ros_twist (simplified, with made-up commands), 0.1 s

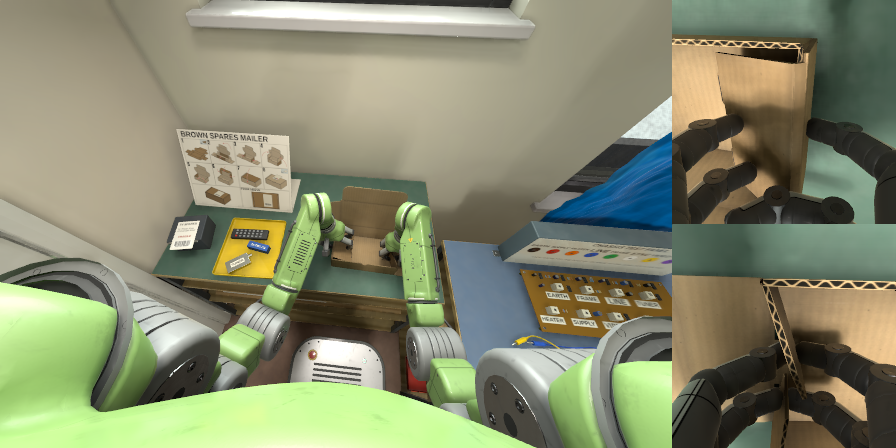R 464 -162 28, 5 0 -100, -1 100 0, 0, tips 18 1 144, 18 15 141, -18 7 138, -18 -7 139. L 479 38 62, 16 -22 -96, 7 97 -21, 43, tips 19 22 142, 18 -38 147, -18 -28 140, -18 -22 99. Base. Head 6 57. Camera 101 7 768, 54 5 -84, 10 -99 0

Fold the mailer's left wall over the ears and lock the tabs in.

right_twist: {linear: {x: 0.000, y: 0.000, z: 0.000}, angular: {x: 0.00, y: 0.00, z: 0.00}}
right_gripper: {position: 0.000}
right_thumb: {thumb_x: 0.000, thumb_y: 0.000, thumb_z: 0.000}
right_index: {index_x: 0.000, index_y: 0.000, index_z: 0.000}
right_middle: {middle_x: 0.000, middle_y: 0.000, middle_z: 0.000}
right_ring: {ring_x: 0.000, ring_y: 0.000, ring_z: 0.000}
left_twist: {linear: {x: -0.008, y: -0.009, z: -0.028}, angular: {x: 0.50, y: -0.47, z: 0.15}}
left_gripper: {position: 0.042}
left_thumb: {thumb_x: 0.000, thumb_y: 0.000, thumb_z: 0.000}
left_index: {index_x: 0.000, index_y: 0.000, index_z: 0.000}
left_middle: {middle_x: 0.000, middle_y: 0.004, middle_z: 0.009}
left_ring: {ring_x: 0.000, ring_y: 0.004, ring_z: -0.011}
cmd_vel: {linear: {x: 0.000, y: 0.000}, angular: {z: 0.00}}
head: {pan: 0.00, tilt: 0.00}
